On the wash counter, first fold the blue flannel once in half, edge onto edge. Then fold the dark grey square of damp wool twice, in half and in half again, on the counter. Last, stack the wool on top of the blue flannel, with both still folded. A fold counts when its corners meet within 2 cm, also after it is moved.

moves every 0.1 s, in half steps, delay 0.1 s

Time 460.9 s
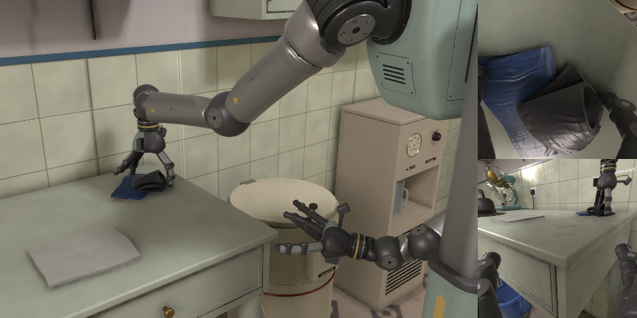C520 R528636493403488522523496597126t500424644i523602630m500574647r477603629e659596488 L437632566500600500593500462126t500561645i523419644m500397629r477397628e495567500

hold
hold
hold
L504500499499498498500
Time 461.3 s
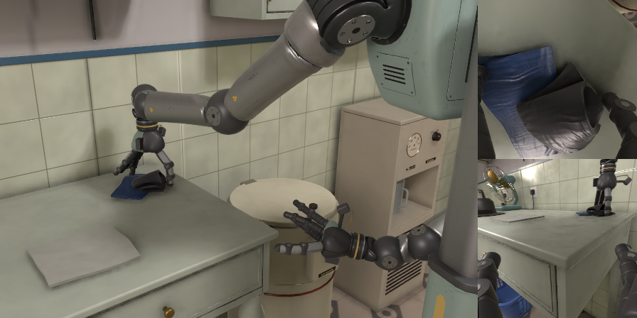C520 R528636493403488522523496597126t500424644i523602630m500574647r477603629e659596488 L437632566501600500593499462126t500561645i523419644m500397629r477397628e494566500

L506500500500496500500
hold
L506500500498496501500
L504500502498496501500
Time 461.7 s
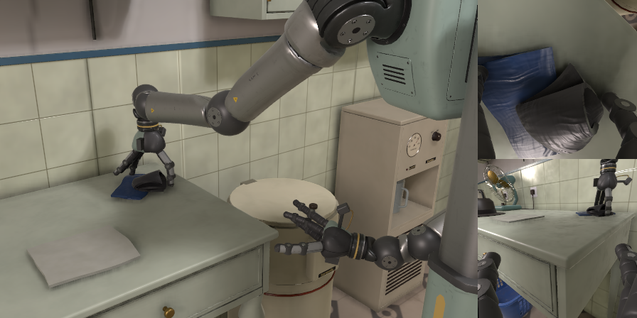C520 R528636492403488522523496597126t500424644i523602630m500574647r477603629e659596488 L437632566500600500594500465126t500561645i523419644m500397629r477397628e495567500

L504500502500496500500
L504500499501496502500
L504502499501496502500
hold
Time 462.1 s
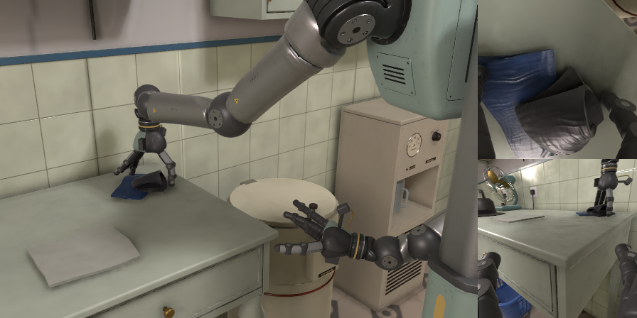C520 R528636493403488522523496597126t500424644i523602630m500574647r477603629e659596488 L438633567498600501595502467126t500561645i523419644m500397629r477397628e496568499

hold
Lt500504501
Lt500504503
hold
